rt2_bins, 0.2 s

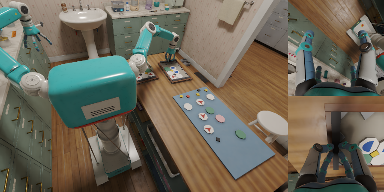R 336 -720 49, -1 0 -100, -65 76 1, 20, tips 0 -16 123, 18 0 124, 0 18 124, -18 0 124. L 499 282 274, 0 0 -100, 0 -100 0, 126, tips 0 73 123, 73 0 123, 0 -73 123, -73 0 123. Base. Camera -598 11 768, 60 -32 -74, -41 -91 6

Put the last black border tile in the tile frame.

0 128 128 124 128 128 128 243 128 128 128 128 128 128 128 128 128 128 128 128 128 128 128 128 128 128 0 128 128 128 128 128 128 128 128 128 128 128 128 128 128 128
